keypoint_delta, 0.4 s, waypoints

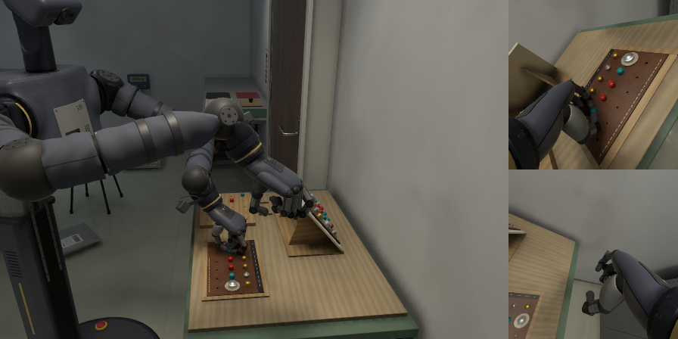R 52 371 639, 0 100 0, 98 0 -20, 28, tips 16 17 107, 16 77 108, 6 43 74, -10 40 66, -21 39 59. L -59 610 864, 0 100 0, -94 0 35, 3, tips 18 -34 106, 19 -58 108, 7 -45 63, -10 -42 56, -22 -42 51. Base. Camera 625, 0 39 92, 100 -1 0

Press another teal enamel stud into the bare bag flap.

R500500500496500501505501499t500500499i500500500m500500500r500500500l500500499 L500514501504500498495500501t501490495i502512492m500500500r500500500l501500500 B500500500
